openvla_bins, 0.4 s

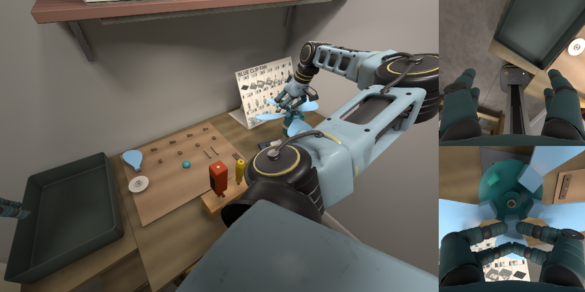R 273 -155 708, -11 59 80, -90 28 -33, 10, tips 19 -13 106, 19 13 106, -19 5 108, -19 -5 108. L -426 165 295, 0 71 71, 47 -62 63, 112, tips 19 66 131, 19 -66 131, -19 -66 131, -19 66 131. Base. Head -62 45. Camera 1404, 0 -71 -71

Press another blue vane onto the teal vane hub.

129 120 122 127 129 126 1 128 128 128 128 128 128 128 128 128 128 128 128 129 127 129 128 128 128 255 128 128 128 128 128 128 128 128 128 128 128 128 128 128 128 128 128
